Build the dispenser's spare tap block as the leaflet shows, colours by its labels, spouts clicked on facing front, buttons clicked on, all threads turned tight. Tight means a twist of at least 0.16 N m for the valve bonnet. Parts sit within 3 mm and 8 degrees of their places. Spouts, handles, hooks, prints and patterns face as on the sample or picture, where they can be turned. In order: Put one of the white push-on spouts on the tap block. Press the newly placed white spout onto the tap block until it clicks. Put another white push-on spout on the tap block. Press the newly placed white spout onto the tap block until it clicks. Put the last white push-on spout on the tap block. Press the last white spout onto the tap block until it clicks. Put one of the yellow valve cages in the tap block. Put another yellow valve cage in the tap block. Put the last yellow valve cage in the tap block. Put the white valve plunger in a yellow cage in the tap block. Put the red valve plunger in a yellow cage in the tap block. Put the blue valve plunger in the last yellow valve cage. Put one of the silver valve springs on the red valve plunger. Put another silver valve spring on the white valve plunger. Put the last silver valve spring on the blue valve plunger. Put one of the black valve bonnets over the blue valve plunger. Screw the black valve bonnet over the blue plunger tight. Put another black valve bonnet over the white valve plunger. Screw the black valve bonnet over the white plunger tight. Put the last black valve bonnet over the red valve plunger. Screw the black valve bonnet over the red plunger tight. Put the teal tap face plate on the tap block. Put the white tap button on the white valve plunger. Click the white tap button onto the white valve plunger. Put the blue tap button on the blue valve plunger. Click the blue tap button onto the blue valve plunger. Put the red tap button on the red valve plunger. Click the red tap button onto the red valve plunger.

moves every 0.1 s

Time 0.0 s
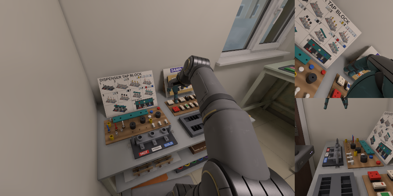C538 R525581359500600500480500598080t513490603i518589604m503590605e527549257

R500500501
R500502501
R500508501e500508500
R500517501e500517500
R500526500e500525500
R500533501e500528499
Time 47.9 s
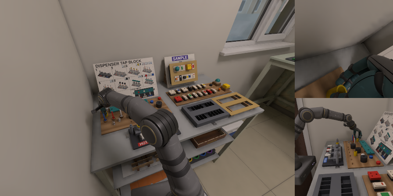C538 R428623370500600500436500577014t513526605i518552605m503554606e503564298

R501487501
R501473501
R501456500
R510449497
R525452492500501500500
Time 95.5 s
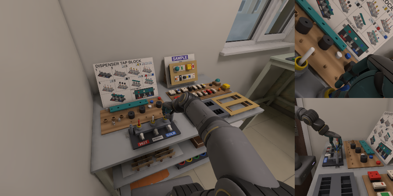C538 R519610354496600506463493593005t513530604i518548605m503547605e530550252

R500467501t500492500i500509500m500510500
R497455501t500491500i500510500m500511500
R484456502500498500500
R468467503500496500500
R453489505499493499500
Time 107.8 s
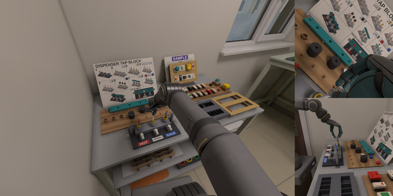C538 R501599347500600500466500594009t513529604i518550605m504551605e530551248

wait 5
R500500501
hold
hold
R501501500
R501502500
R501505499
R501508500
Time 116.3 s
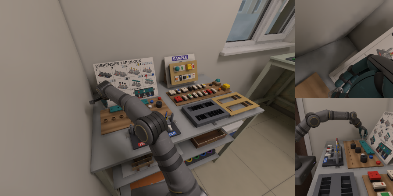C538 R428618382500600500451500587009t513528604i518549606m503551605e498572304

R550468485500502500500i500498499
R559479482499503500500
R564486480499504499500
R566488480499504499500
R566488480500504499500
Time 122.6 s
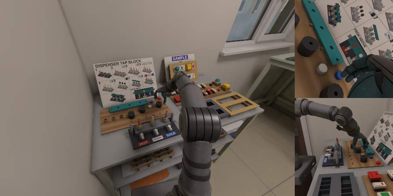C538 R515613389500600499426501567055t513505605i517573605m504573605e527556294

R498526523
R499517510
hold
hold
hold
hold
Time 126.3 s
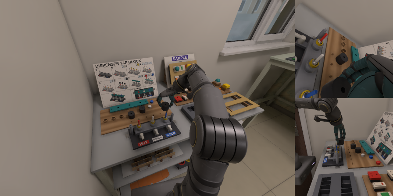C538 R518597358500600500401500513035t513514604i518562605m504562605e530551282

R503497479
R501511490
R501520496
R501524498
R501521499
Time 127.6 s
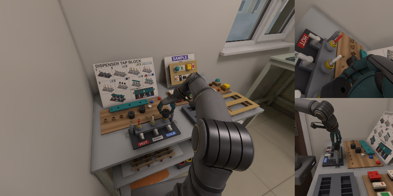C538 R519606354499600500400500509035t513514604i518562605m504562605e530550278

R501503501
R501505501
R501507501
R501507501
R501507500500500499500
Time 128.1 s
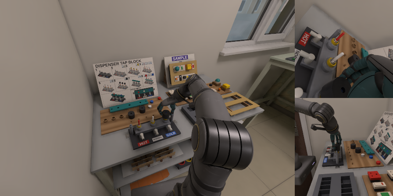C538 R519608354499600500400499509035t513514604i518562605m504562605e530550279

R500507500
R500507500
R500506501
R501506501
R501506501
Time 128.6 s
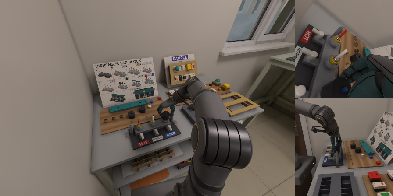C538 R519611354500600500400500509035t513514604i518562605m504562605e530550279

R500507500
R500507500
R500507500
R500506501
hold
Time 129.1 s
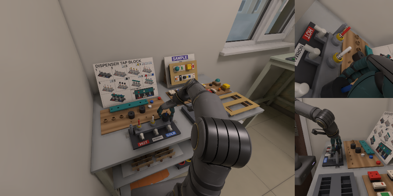C538 R519614354500600500400500509036t513514604i518562605m504562605e530551280

R500502501
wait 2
R500500500500507500500t500514498i499492499m500495499
R500500501500518500500i499491498
R500500501500536500500
R500501501500551500500
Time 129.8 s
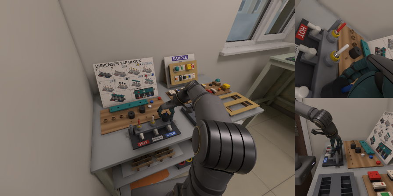C538 R519614354500600500403500526035t512513605i517561605m504562605e529550276

R500501501500562500500
R500501501500566500500
R501501502500568500500
R501500502501568500500
R501500501501567500500t503514497
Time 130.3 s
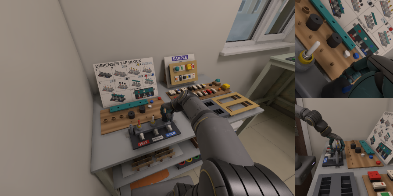C538 R519614354500600499463501593035t511514604i517561605m504562605e525549256

R501500501501565500500e462507484
R501500501500565500500
R501501501500564499500
R501501501500549499500
R501500501
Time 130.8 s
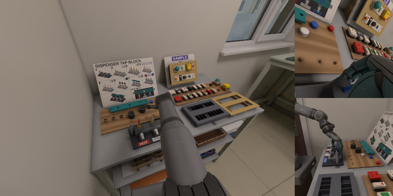C538 R520614355500600500550500587035t512515604i517562605m503563606e510552253

hold
hold
hold
R500500500500502500500t502511499i500492499
R500500499500501500500t501504500i500497500m500498500
R500500499499484500500t500499500i500501500m500501500
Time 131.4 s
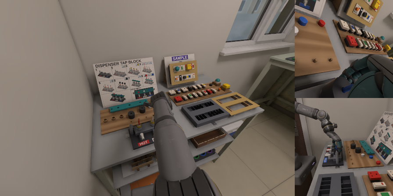C538 R520614355500600501558499581036t512514604i517563605m503563606e508552254

R500500499499464500500t500499500i500501500m500501500
R500500499499447500500t500498500i500501500m500502500
R500500500500440500500t500497500i500501500m500502500
R501500500500439500500i500502500m500502500
R502501500500438500500
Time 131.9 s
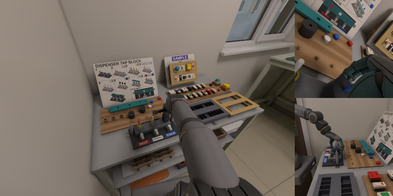C538 R519614354500600499496501600042t513511604i517566606m503567606e521550252

R502500501501438500500m500502500
R501500501501438500500m500501499
R501500501501438500500
R501500501501438500500
R502500501500438500500
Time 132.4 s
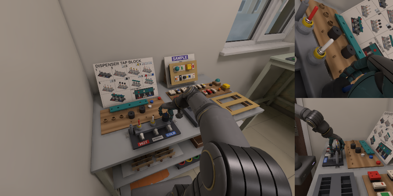C538 R519614354500600500420500560044t513510604i517567606m503568605e529549266

R501500501500442501500t500501500
R501500500500458501500
R501500500
hold
hold
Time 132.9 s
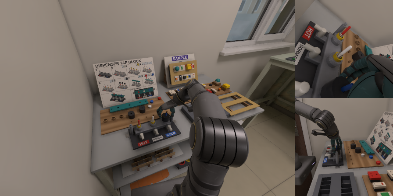C538 R520614354499600500400499509044t513511604i517567606m503568605e529551280

hold
R500500500500502500500t500505500i500495500m500495500
R500500500500504500500
R500500500500507500500t500505500i500495500m500495500
R500500501500513500500t500499500i500499500m500495500
R500500501500530499500t501504500i500496500m500499500
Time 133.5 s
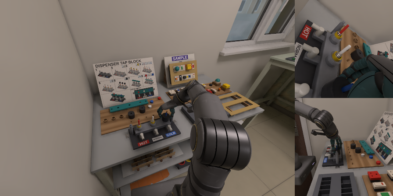C538 R520614354500600500401499516038t512513604i517564606m503563605e529550278

R500500501499548499500t501510498i500493498m500498499
R500500500500562500500t501516498i500491498m500497499
R500500500500567500500t501514498e494498444
R500499500501568500500t502514498i499490499m500495499
R500499501500567500500
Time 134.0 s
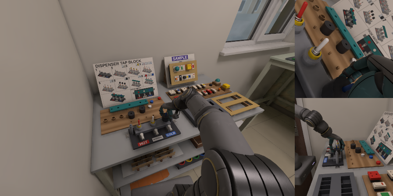C538 R519614354500600499444501583036t511515604i518563605m503564605e528549259

R500499501501566500500i499489498
R500499501501565500500
R500500501501566500500
R500500501500566500500e458506508
R501500501500552500500
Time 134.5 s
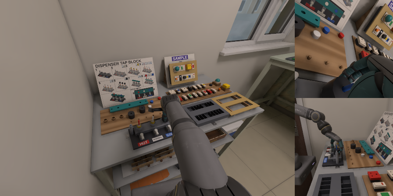C538 R519614354499600500534500594035t512515604i518563606m503564605e515551252

hold
R501499500500512499500
hold
hold
hold
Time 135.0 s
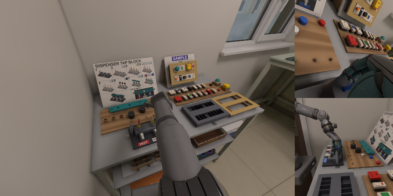C538 R520614354500600500558500582035t512515604i518563606m503564605e510551254

R500499500500502500500t502508499i500493499m500496499
R500499500500500500500t500501500i500499500m500499500
R500500500500484500500t500499500i500501500m500501500
R500500500499463501500t500499500i500501500m500502500
R500500500499447500500t500498500i500502500m500502500
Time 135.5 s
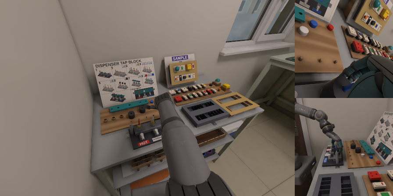C538 R519614354500600500538501592039t512514605i518565606m503566606e512551253

R501500500500440500500t500497500i500502500m500503500
R501500500501439500500t500497500i500503500
R502500500501439500500
R502500501500438500500i500501500
R502500501500438500500m501500500
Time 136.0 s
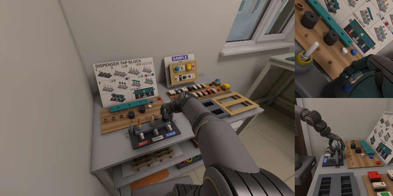C538 R519614354500600499454501589045t512511605i518568606m503568606e527549255

R501500501501438500500
R501499501501438500500
R501500501501438500500
R502500501500441500500
R502501500500458501500
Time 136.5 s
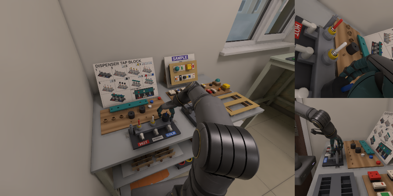C538 R520614354501600500402501521045t512511605i518568606m504568606e529550275

R501500500
hold
R500499500500499500500
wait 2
R500500500500502500500t500505500i500495500m500495500
R500500500500504500500
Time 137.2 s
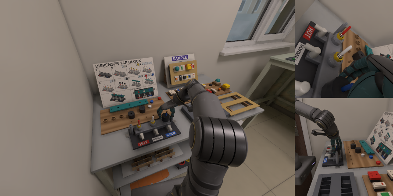C538 R520614354500600500400500510043t512511605i518567606m504567606e529551280

R500500500500507500500t500505500i500494500m500494500
R500500501500513500500t500499500i500493500m500497500
R500500501500530500500t501503499i500496499m500498499
R500500501500548500500t501509499i499494499m500497499
R500500500500562500500t502515498i499492498m500496499
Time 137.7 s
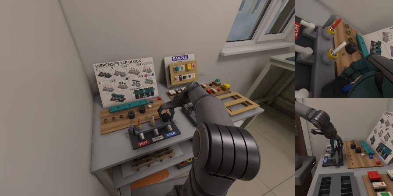C538 R520614354500600500408500538037t512513604i518563606m504563605e529549273

R500500500500567500500t502515498i499491498m500496499
R500500501500568500500t502515498i499490498m500494499e491502450
R500499501500567500500
R500499501500565500500t502514497i499489498
R500499501501564500500m500493498
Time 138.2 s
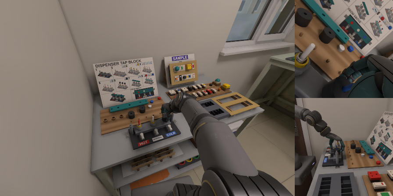C538 R519614354500600499479501598035t512515605i518563606m503564606e525549253

R500499501501564500500
R501500501500566499500
R501499501500552499500
R501499501500532499500
hold
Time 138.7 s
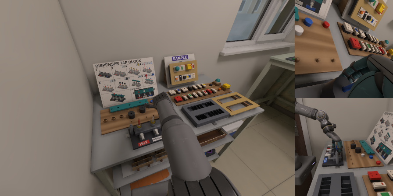C538 R520614354500600500555500583035t512515604i518563606m503564605e513551254

hold
hold
R500499500500502500500t502512498i499490498m501494499
R500499500500501500500t501506499i500496499m500497499
R500499500500484500500t500499500i500501500m499500500
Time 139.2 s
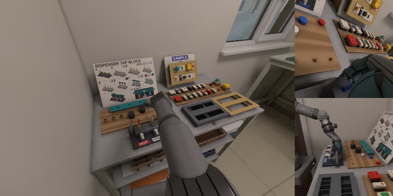C538 R519614354500600500558500581036t512515604i518564606m503564606e513551255

R500499499499463500500t500499500m500501500
R500499499500447500500t500498500i500501500m500502500
R501500500500441500500t500498500i500502500m500502500
R501500500501439500500t500496500i500503500m500503500
R502501500500438500500t500497500m500503500
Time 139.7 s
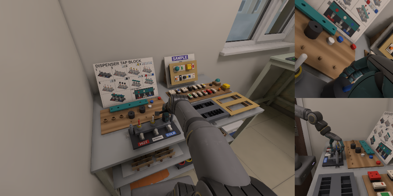C538 R519614354500600499487501599044t512511604i518567606m503568606e523550252

R502500501500438500500t500499500i500502500m501501500
R502500501500438500500
R501500501501438500500
R501500501501438500500i500499499
R501500501501438500500
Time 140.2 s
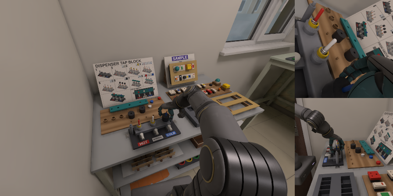C538 R519614354500600500415501552044t512511604i518568605m504568606e529549266

R501500501501442500500
R502500500500458501500
R501500500
hold
hold
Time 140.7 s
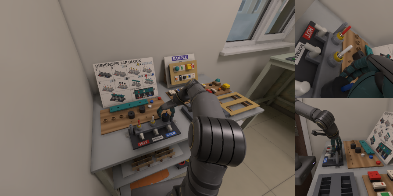C538 R520614354500600500400500509044t512511604i518567605m504568606e528551280

R500500500500500500500
hold
R500500500500501500500t500505500i500495500m500494499
R500500500500503500500
R500500500500506500500t500505500m500495500
R500499501500508500500t501500500i500501500m499500500
R500499501500520500500t501506499i499498500m500499499
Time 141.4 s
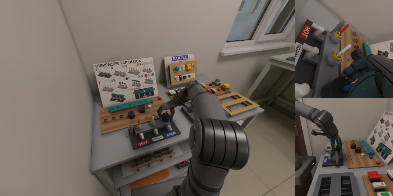C538 R520614354500600500401500516039t512513605i518564605m503564605e528550279

R500500501500539500500t502511498i499494499m500497499
R500500500500556500500t502514498i499492499m500496499
R499500500500566500500i500492499
R499500500500568500500t502514498i500491499m500495499e496500446
R499499500500568500500
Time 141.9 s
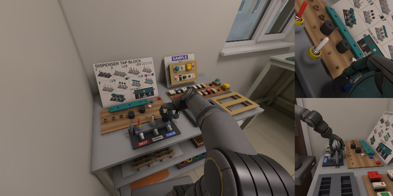C538 R519614354500600499443501583035t511515604i518563605m503563605e529549261

R499499501500566500500
R499499501501565500500t504513498
R499500501501564500500
R499500501501566499500
R500500502500561499500
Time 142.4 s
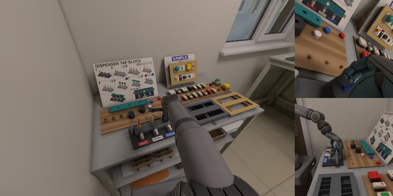C538 R519614354499600499533501594035t511516604i518564605m503563605e519550252

R500499502501543499500
hold
R500499501
hold
hold
R500499501499502500500t503509499i500494499m500497500
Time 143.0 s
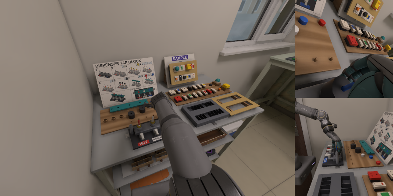C538 R520614354500600501558499582035t511515604i518564605m503563605e514550255

R500499501499500500500t501502500i500499500m500499500
R499500501499484500500t500499500i500501500m500501500
R499500500500463500500t500499500i500501500m500502500
R500500500500447500500t500498500i500502500m500502500
R501499500500441500500t500497500i500502500m500502500
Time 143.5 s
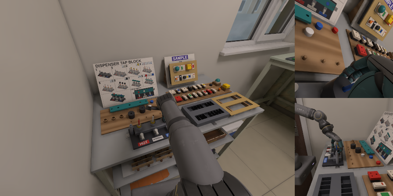C538 R519614354500600499530501595040t511514605i518566605m503566605e518550252

R501500500500439500500i500503500m500502500
R502501500500439500500i500501500
R502500500501438500500t500499500
R502500501501438500500t501499500
R501499501501438501500m501500500
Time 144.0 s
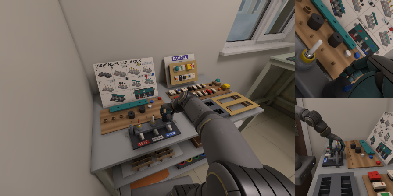C538 R519614354500600499446501584044t511511605i518568605m503568605e529549258

R501500501501438500500t501500500
R501500501501438500500t501500500
R501500501500441500500
R501500501500458501500
hold
